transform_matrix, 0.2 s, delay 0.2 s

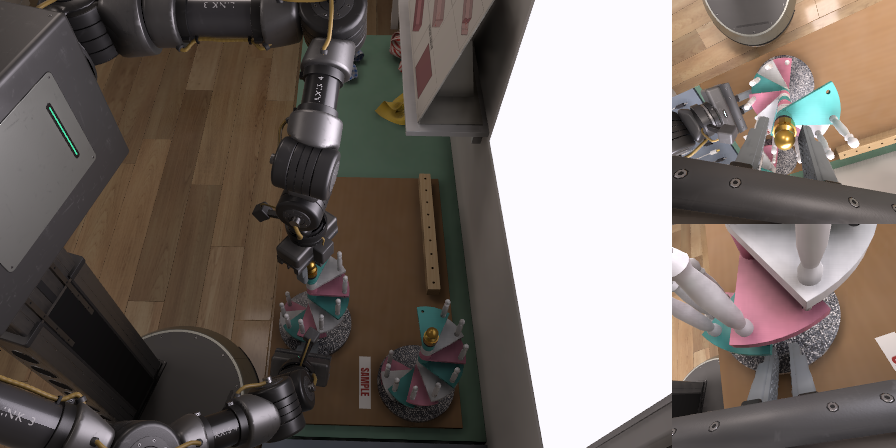R 459 84 34, -9 70 -71, 99 14 0, 14. L 450 150 257, 0 0 -100, 34 94 0, 35. Base. Camera 651 -323 1140, -17 54 -82, 96 29 -1
right matrix: -0.100 0.991 -0.093 0.459 0.706 0.136 0.695 0.084 0.701 0.004 -0.713 0.034; gripper: 0.014
left matrix: -0.939 0.343 -0.001 0.450 0.343 0.939 -0.001 0.150 0.001 -0.002 -1.000 0.257; gripper: 0.035
base: 0.000 0.000 0.000

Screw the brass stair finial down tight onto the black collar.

right matrix: -0.099 0.991 -0.092 0.458 0.714 0.135 0.687 0.084 0.693 0.002 -0.721 0.027
left matrix: -0.863 -0.505 0.001 0.450 -0.505 0.863 -0.002 0.150 0.000 -0.002 -1.000 0.257
